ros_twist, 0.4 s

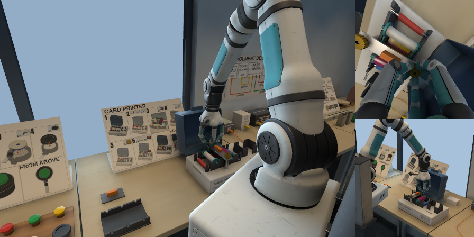R 426 -240 140, 0 0 -100, 78 -62 0, 20, tips 0 -17 146, 17 -6 146, 11 15 147, -10 15 146, -17 -6 146. Base. Camera -18 434 567, 64 -67 -37, -72 -69 1

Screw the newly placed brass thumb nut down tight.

twist: {linear: {x: -0.001, y: 0.000, z: 0.000}, angular: {x: -0.01, y: 0.00, z: -0.83}}
gripper: {position: 0.022}
thumb: {thumb_x: 0.000, thumb_y: -0.027, thumb_z: 0.013}
index: {index_x: 0.036, index_y: -0.013, index_z: 0.018}
middle: {middle_x: 0.023, middle_y: 0.034, middle_z: 0.021}
ring: {ring_x: -0.017, ring_y: 0.038, ring_z: 0.022}
little: {little_x: -0.038, little_y: -0.012, little_z: 0.019}
cmd_vel: {linear: {x: 0.000, y: 0.000}, angular: {z: 0.000}}
